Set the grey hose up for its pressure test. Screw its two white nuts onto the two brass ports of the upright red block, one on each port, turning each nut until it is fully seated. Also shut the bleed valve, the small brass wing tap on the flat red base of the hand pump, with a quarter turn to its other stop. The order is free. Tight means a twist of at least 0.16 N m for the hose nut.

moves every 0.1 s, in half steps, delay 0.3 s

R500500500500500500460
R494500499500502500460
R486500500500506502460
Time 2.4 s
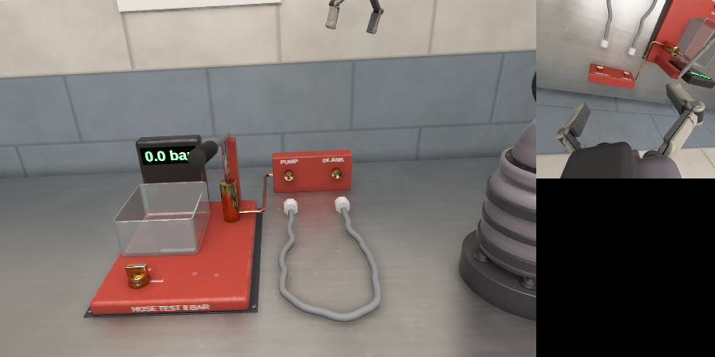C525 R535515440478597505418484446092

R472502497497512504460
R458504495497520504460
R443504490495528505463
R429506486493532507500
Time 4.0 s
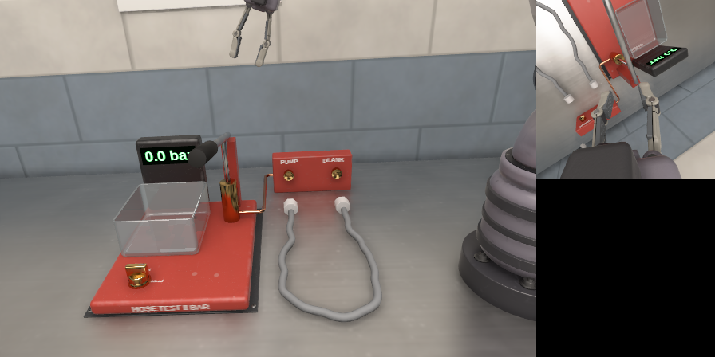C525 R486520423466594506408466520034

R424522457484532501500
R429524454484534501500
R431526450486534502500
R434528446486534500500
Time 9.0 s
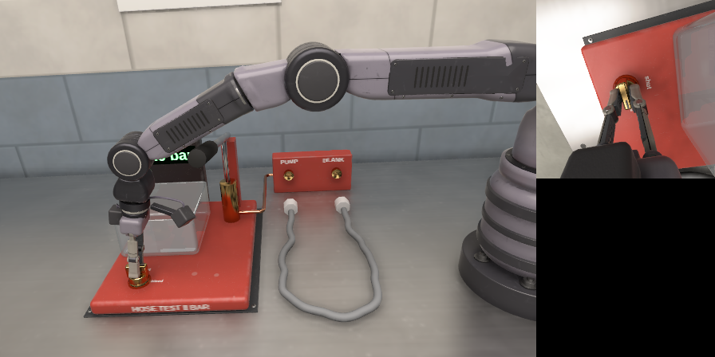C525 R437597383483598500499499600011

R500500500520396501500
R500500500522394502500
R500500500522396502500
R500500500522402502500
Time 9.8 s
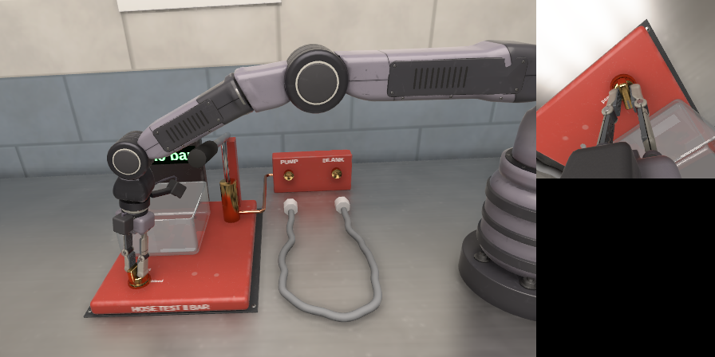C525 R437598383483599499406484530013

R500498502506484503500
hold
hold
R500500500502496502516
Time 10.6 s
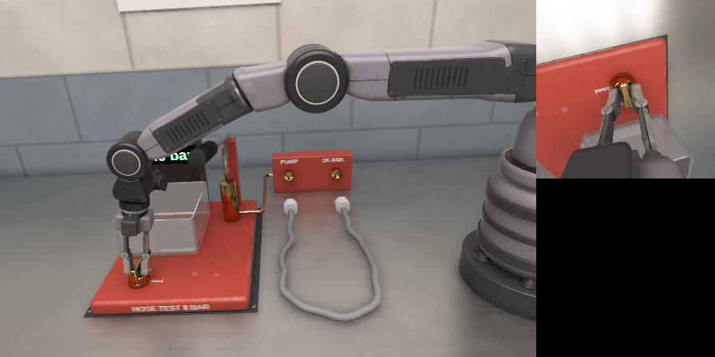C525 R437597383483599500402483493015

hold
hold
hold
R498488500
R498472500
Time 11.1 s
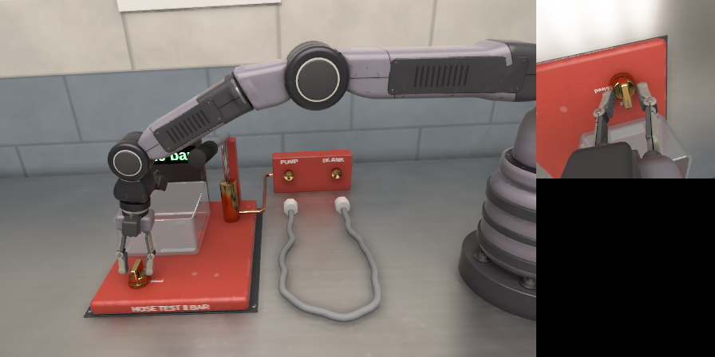C525 R437597383482598500402483492030

R498450502
R502430502498504500520
R505412505498510500500
R509404508498516500500
R514402511496524501500
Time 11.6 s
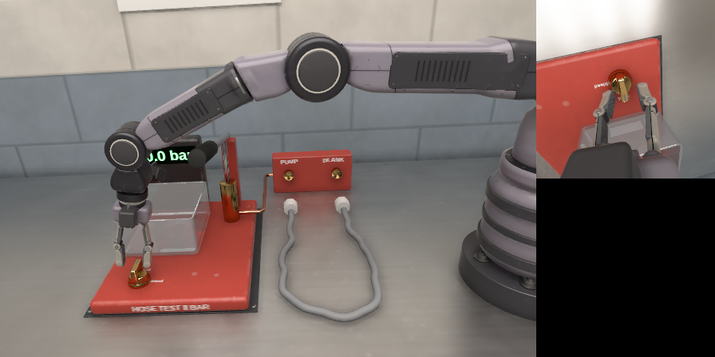C525 R436592383482598500402482492030

R520404513496532501500
R526410514496536501500
R530412515494538501500
R536414514494538501500
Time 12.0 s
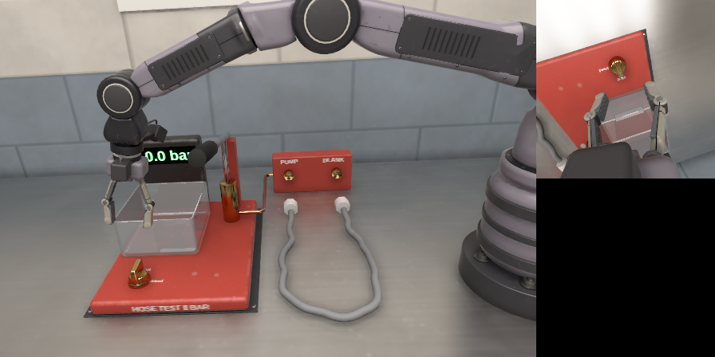C525 R438572384482598500402482504050

R538416514496536501500
R544418515495536503500
R548424516493538503500
R550434518489536502500
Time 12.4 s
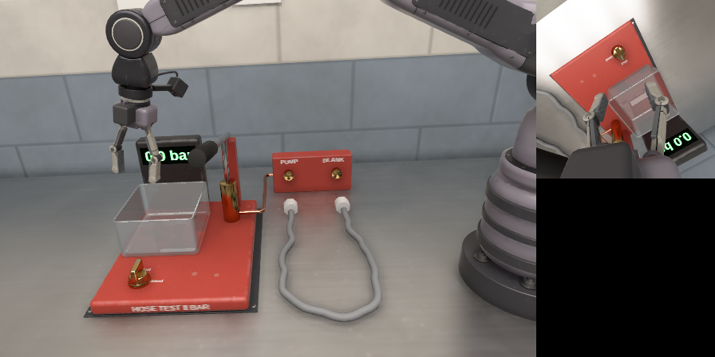C525 R444556387481598501406481528050

R551446521487532504500
R552460527485530508500
R553474533482530511500
R557484536480530511500
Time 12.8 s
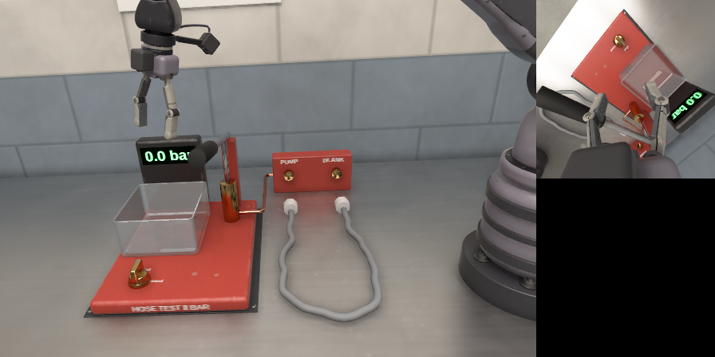C525 R455537391479598502419481556050

R558488538482530511500
R558490538484532513500
R561492537486532514500
R563496535486534512500
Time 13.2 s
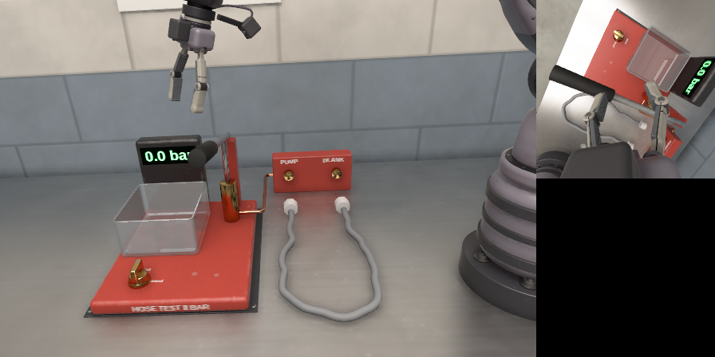C525 R466531397472596495435485574050

R561500533488534510500
R554510529488534508500
R546524526488534508500
R535538522487536506500
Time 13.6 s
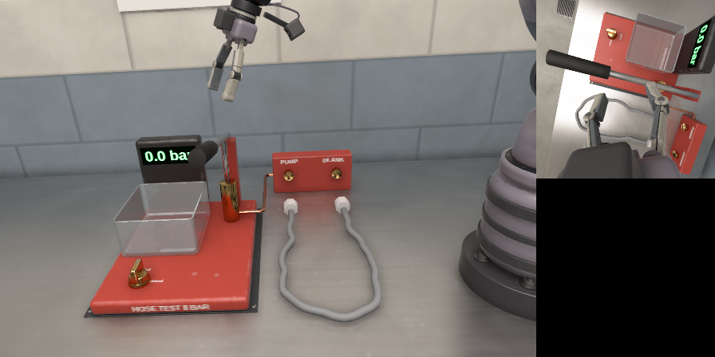C525 R479530405461592492456488589050

R527548519489536502500
R525554520492536501500
R527556521492536501500
R531556523494538499500
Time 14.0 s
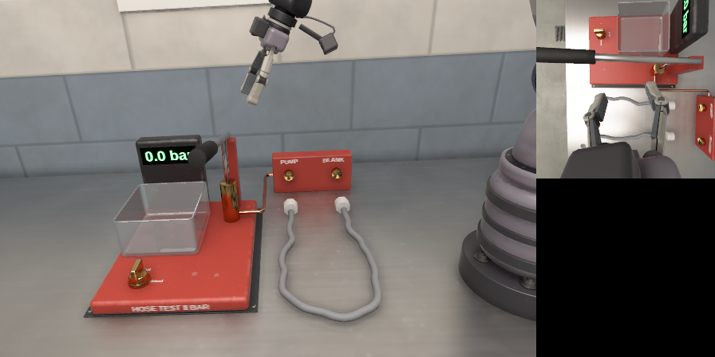C525 R489534410453588495481495598050

R534552526497538495500
R530550527497536495500
R520546528496536497500
R508540528498538500500
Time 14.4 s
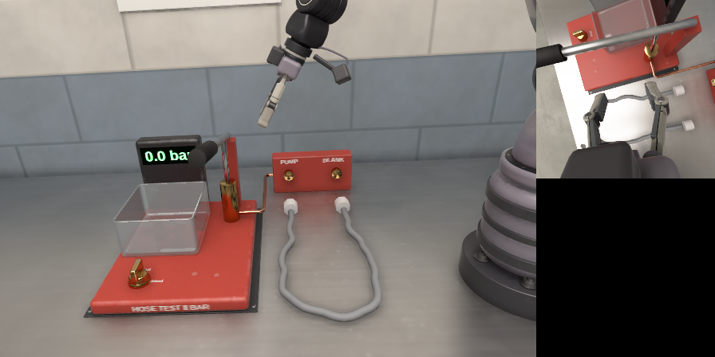C525 R495546415453588503508501600050

R495536530498538502500
R487534528496536501500
R483534530495536503500
R485534530496538501500
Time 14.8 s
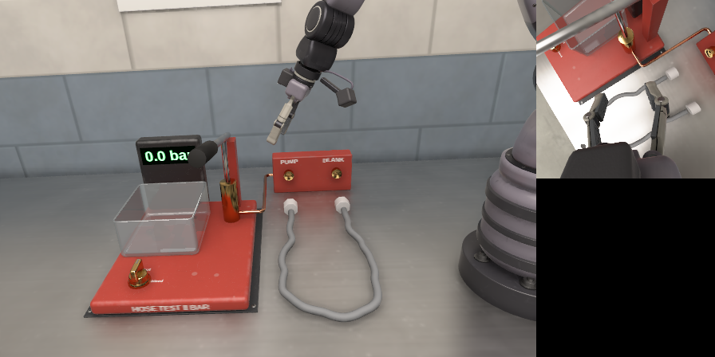C525 R499555421457589514535503594050

R487536528498538502500
R489536527498538500500
R493538527498538500500
R498540526496538499500
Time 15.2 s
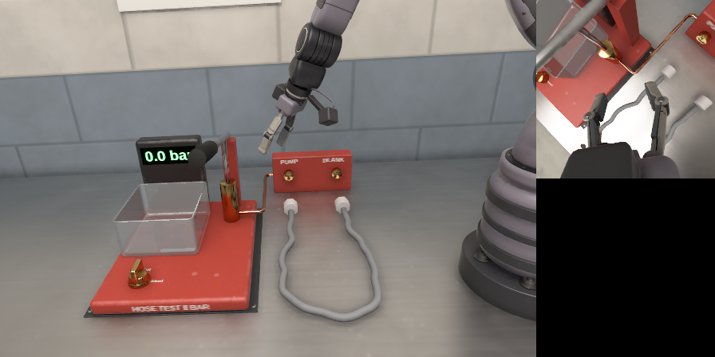C525 R496563427460589522559506580050

R502540525496538499500
R505542521498538498500
R507542519499538496500
R511544518499538496500
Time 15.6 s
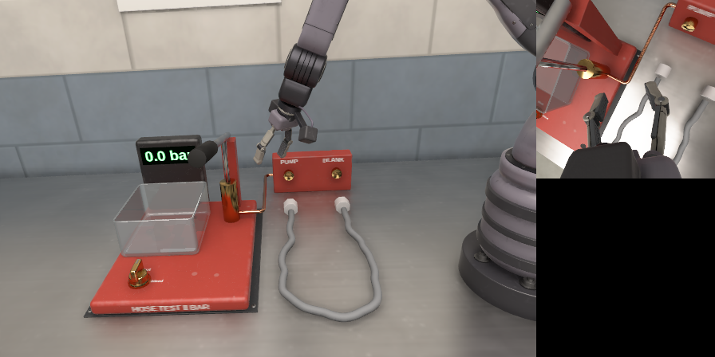C525 R495571433468590530579508560050

R513544516499536496500
R516544513499536494500
R518544511499538494500
R519540507499534494500
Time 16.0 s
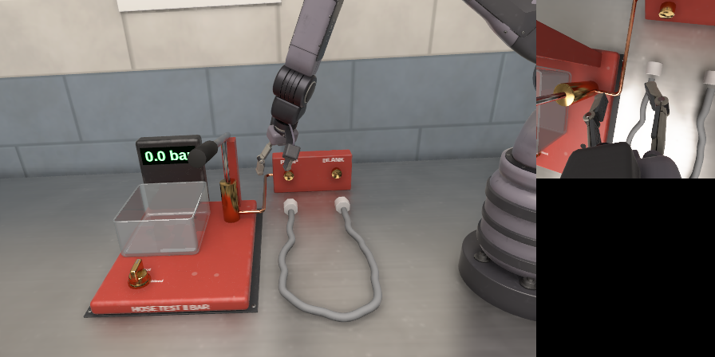C525 R496579437478591536592507539050

R517534505499528494500
R514524502501520496500
R508514501500512498500
R504506501
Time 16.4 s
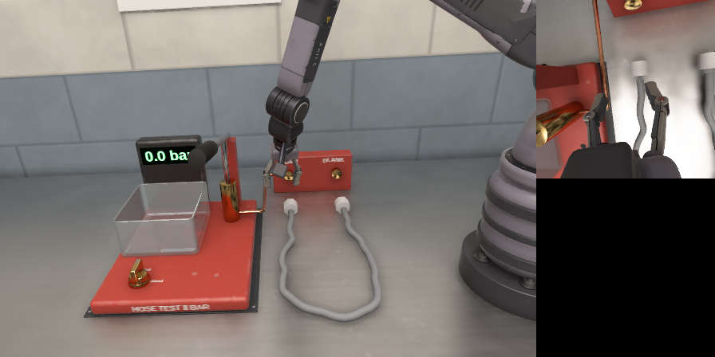C525 R500588439492592539599503513050

R502502500
hold
hold
R501508504
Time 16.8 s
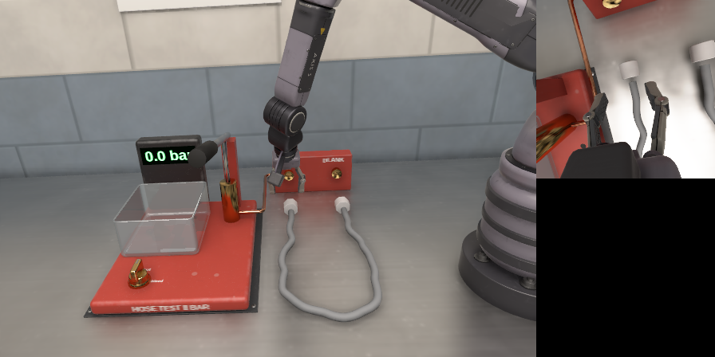C525 R502593440500592539600500500050

R502518511
R505532519500500500497
R508544526
R508548528
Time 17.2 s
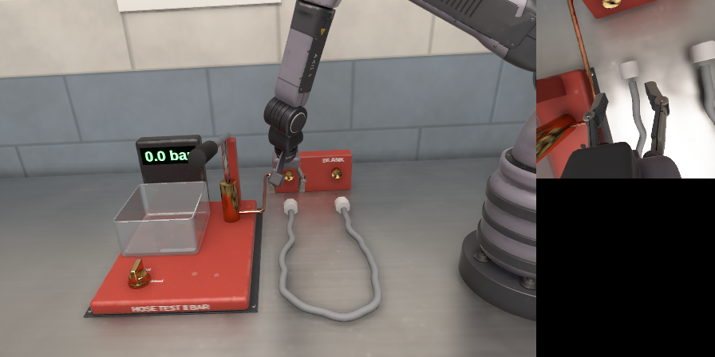C525 R503594440500592539600500500050

R506546523
R505538519
R502530514
R500520510
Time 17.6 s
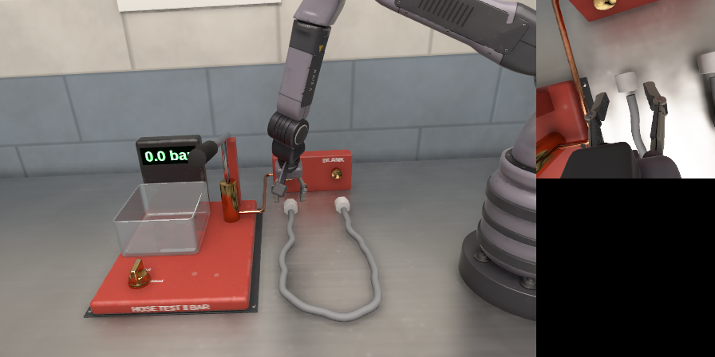C525 R504601444500592539600500500047

R499512506
hold
R500502500
R500500500500500500460
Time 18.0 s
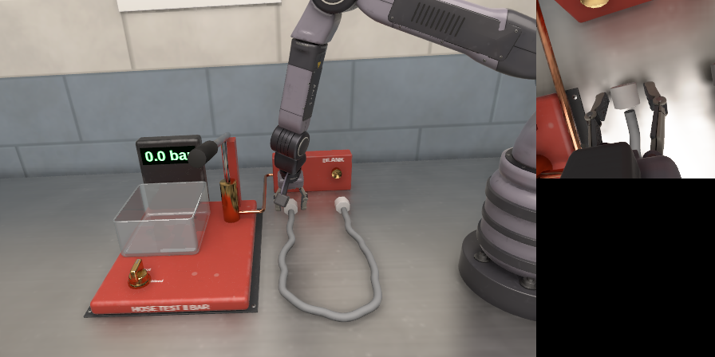C525 R505609448500592539600500500047

R500500500500500500460
R500500500500500500460
R500500500500500500460
R500500500500500500465
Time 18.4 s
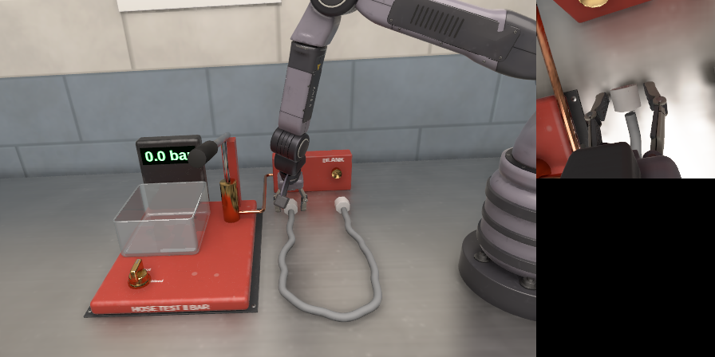C525 R505609449500592539600500500047

hold
hold
hold
hold
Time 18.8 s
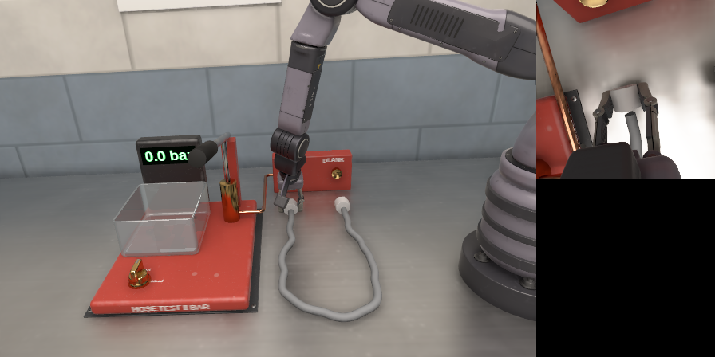C525 R505609449500592539600500500031

hold
R500494500
R502486500
R501474504501500494500
R498466510500502488500
R495464515499502484500
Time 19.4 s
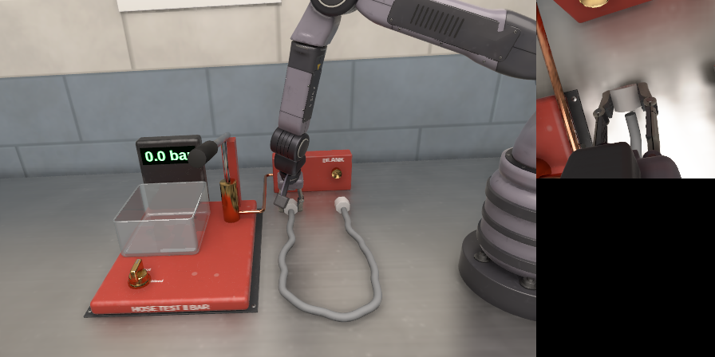C525 R505609449500592539600500500030

R499468518499502480500
R500478514499502482500
R498486510500502486500
hold
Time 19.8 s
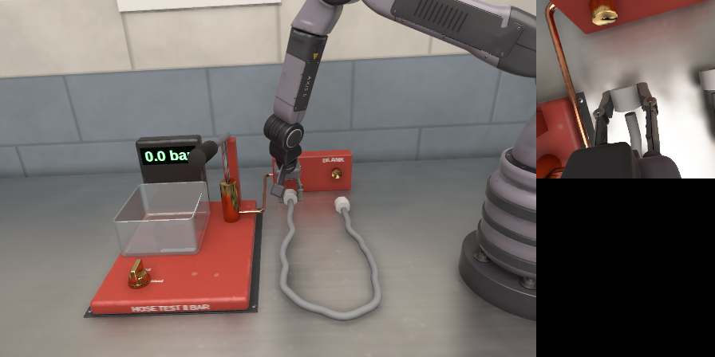C525 R504603450507592539600493499030

hold
hold
R501500506498500500500
R500500514
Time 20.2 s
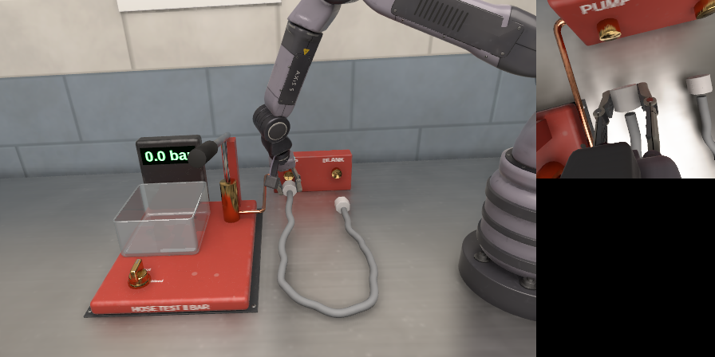C525 R504599453517591539598483498030

R499500528
R500500536
R501500541
R499498540
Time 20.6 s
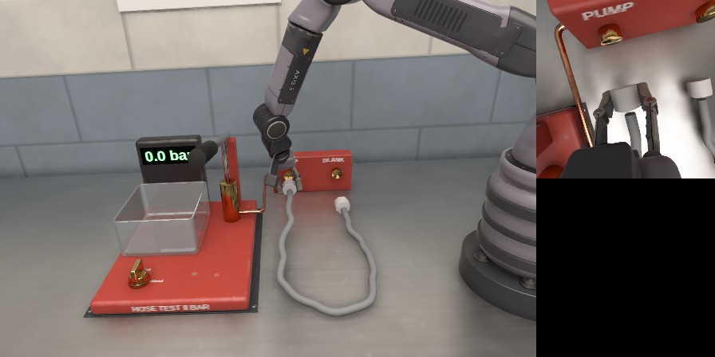C525 R504599455517591538598483498030

R501498533
R500500522
R500500512
R499500508
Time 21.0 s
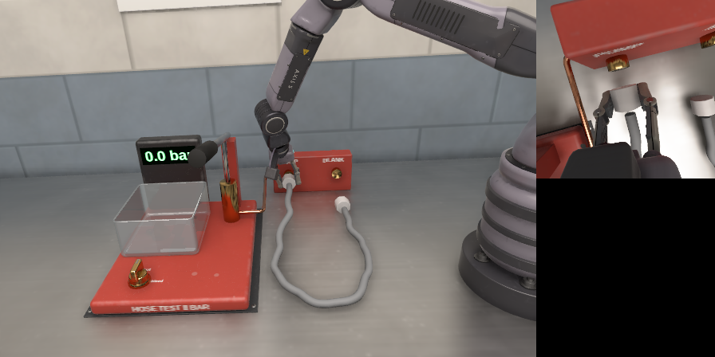C525 R504599463517591538598483498030

R499500506
R501500506
hold
R499498504498500500500
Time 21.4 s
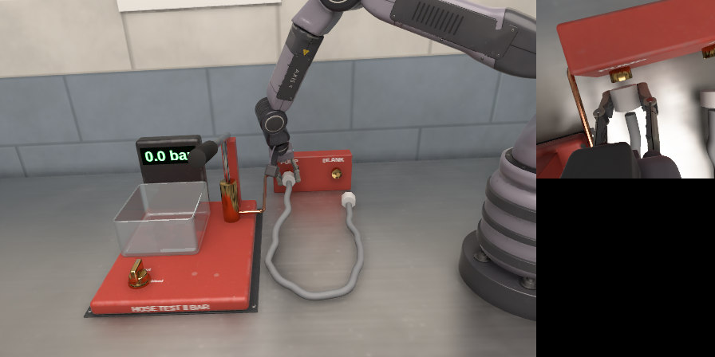C525 R504599466517591539598483498030

R499498504
R499498506
hold
hold
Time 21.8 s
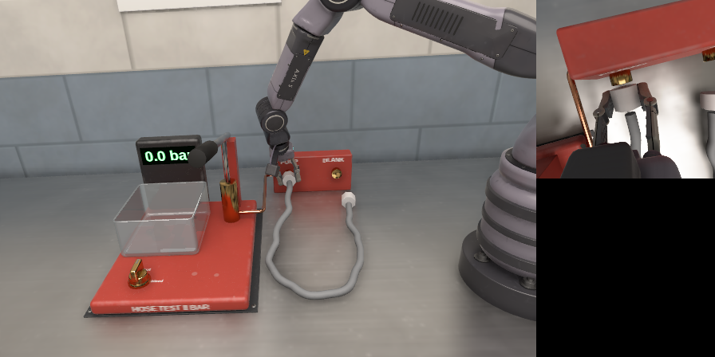C525 R505599467517591538598482498030

R499498506502500514500
R499498504503500531500
R501498504502500537500
R501498504502500535500
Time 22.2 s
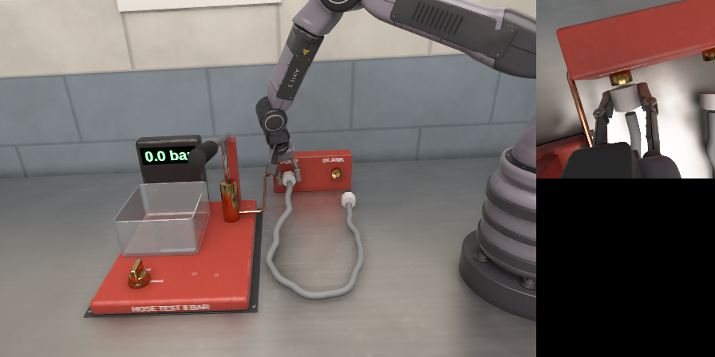C525 R505599467516591538599483498030

R499498506503502531500
R499498506502502525500
R499498506500500522500
R501498506503502521500
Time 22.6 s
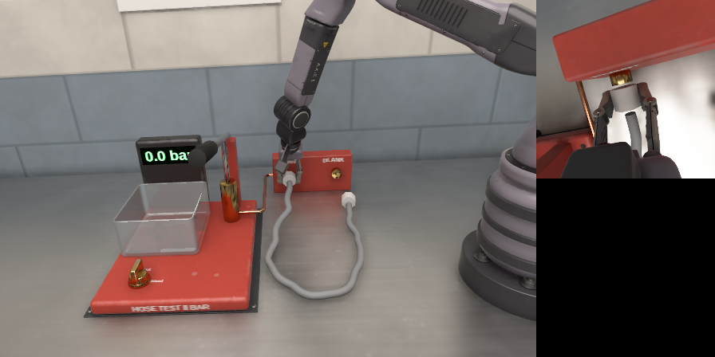C525 R505599467493592538600508498030

R499498504502502523500
R501498506502502523500
R501500506502500525500
R501500504501500529500
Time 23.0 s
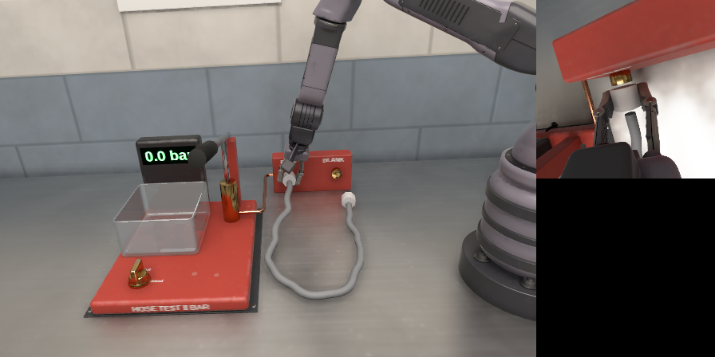C525 R505599466479590539597523498030

R499500504500502535500
R499500504500502536500
R499500504500500535500
R499500504501500520500
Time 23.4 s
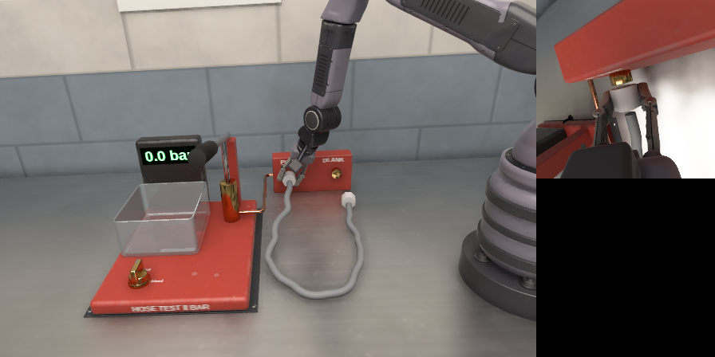C525 R505599466463584539591541499030

hold
hold
R497498504500502502516
hold
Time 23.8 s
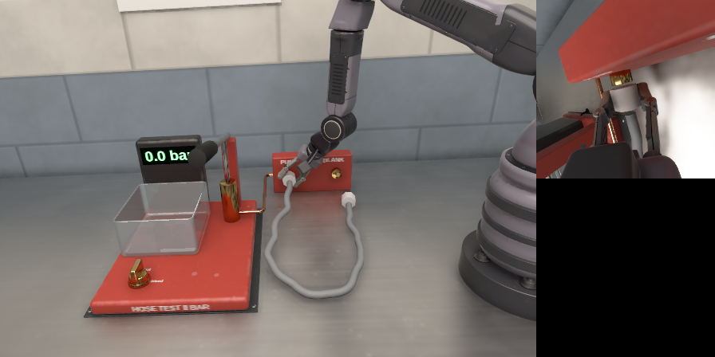C525 R506600466448576539582557499030

hold
hold
hold
hold
hold
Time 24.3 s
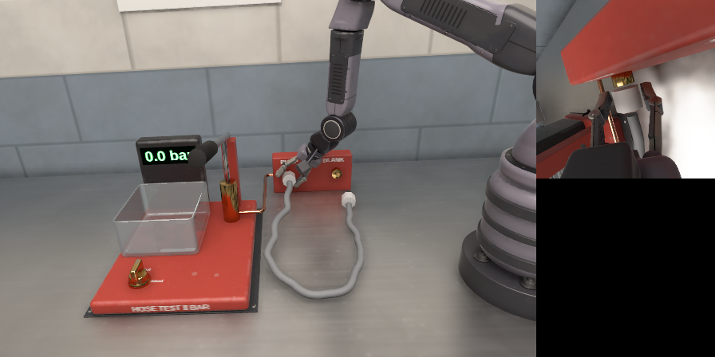C525 R505599467448576539582558498043

hold
R505494495
R512486492500500498504
R522476489503500494500
R530470489504502490500
R539466486507504485500
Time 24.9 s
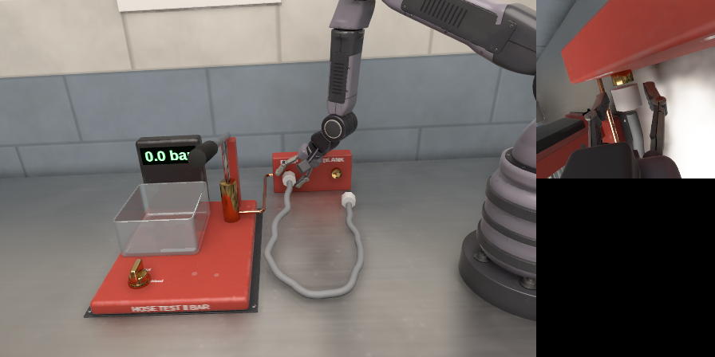C525 R506598466448576539582558498046

R547468486508504479500
R551474484507504471500
R554480481504506466500
R555490473500506465500
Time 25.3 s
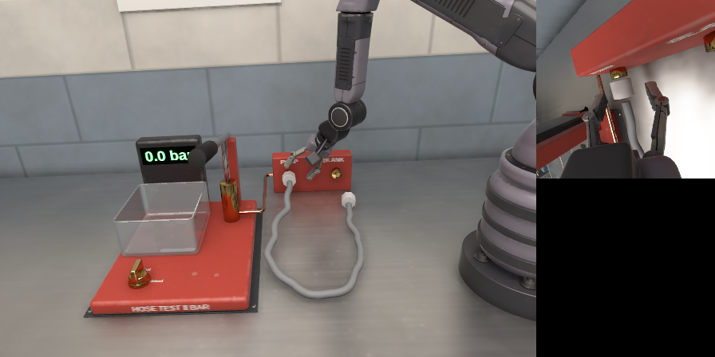C525 R512593464453578542585552498050

R557500465498504465500
R558510459493502466500
R556516457491502468500
R549516460490502472500
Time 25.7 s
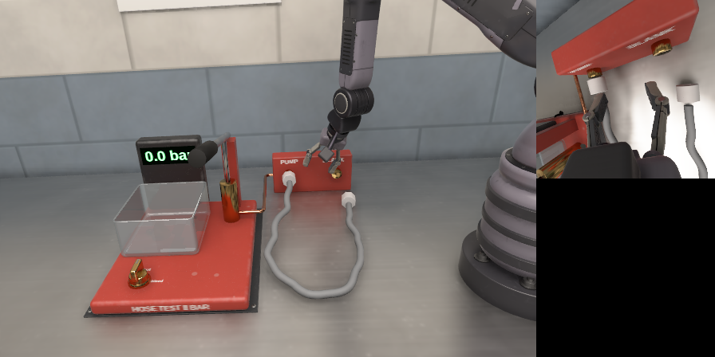C525 R524589459476586546596529496050

R540514464490500476500
R529510472493500483500
R519506483496500489500
R510504491
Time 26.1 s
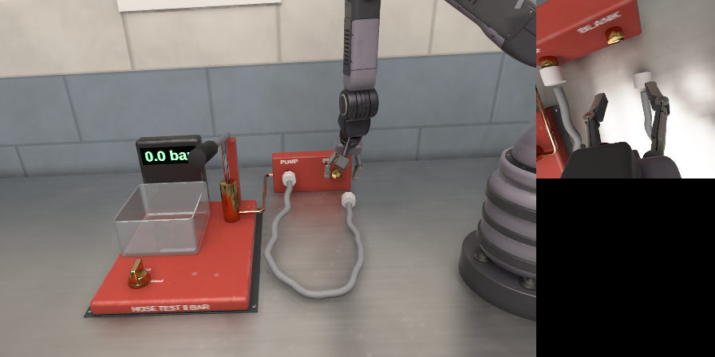C525 R535592450496592540600507494050

hold
hold
hold
R499508504500502500497
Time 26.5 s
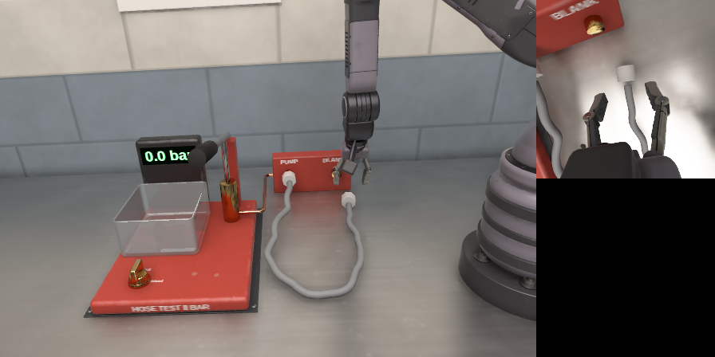C525 R539593446502593537600500494050

R501518508500506500500
R499534516500508500500
R501544520500510500500
R501548520500510500500
R501546520500508500500
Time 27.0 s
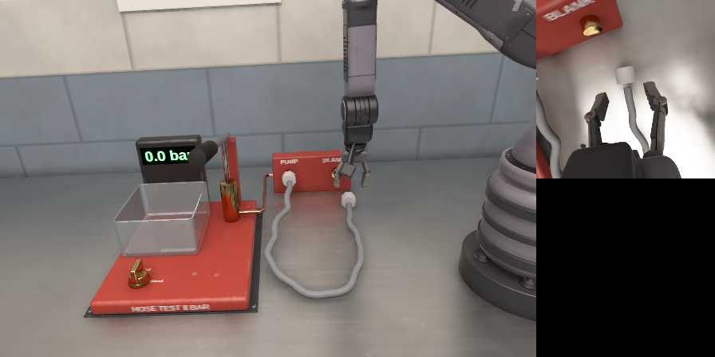C525 R539595448503593537600500491047

R501540516
R502530512
R501518508
R499510504
